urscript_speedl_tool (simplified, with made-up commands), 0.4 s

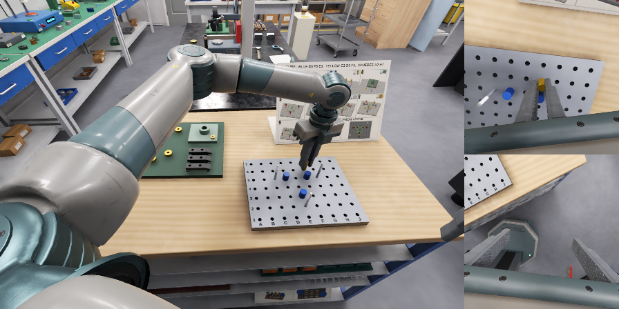R 427 350 125, 0 100 0, 86 0 -51, 128. L 242 516 474, 0 100 0, 95 0 31, 14. Base. Head 31 45. Camera 573, 0 71 71, 100 0 0

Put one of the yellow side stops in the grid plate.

right: speedl(in_tool([0.000, 0.000, 0.000, 0.00, 0.00, 0.00]), a=5)
right: rq_move(0)
left: speedl(in_tool([0.000, 0.000, 0.011, 0.00, 0.00, 0.00]), a=5)
left: rq_move(254)
set_base([0.000, 0.000, 0.000])
set_head([0.00, 0.00])
